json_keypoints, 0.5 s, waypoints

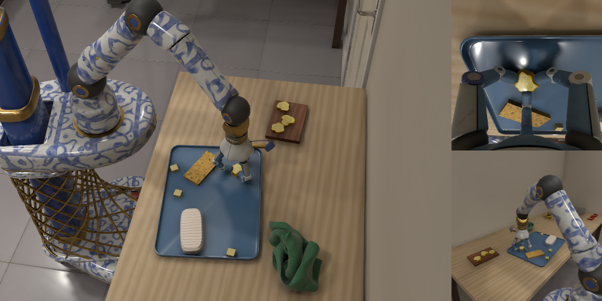R 487 -233 6, 1 0 -100, -58 -81 -1, 29, tips 0 -24 131, 19 11 130, -19 11 130. Base. Camera 466 -1212 1274, -1 64 -77, 100 -3 -3
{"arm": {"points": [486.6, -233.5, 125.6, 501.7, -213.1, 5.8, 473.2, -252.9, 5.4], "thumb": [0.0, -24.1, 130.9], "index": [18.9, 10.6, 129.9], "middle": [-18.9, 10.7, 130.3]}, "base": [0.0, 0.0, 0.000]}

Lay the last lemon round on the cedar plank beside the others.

{"arm": {"points": [486.5, -233.4, 125.3, 493.1, -224.7, 5.4, 481.4, -241.1, 5.2], "thumb": [0.0, -10.2, 126.0], "index": [3.9, 2.2, 122.1], "middle": [-3.1, 2.2, 122.1]}, "base": [0.0, -0.1, 0.000]}
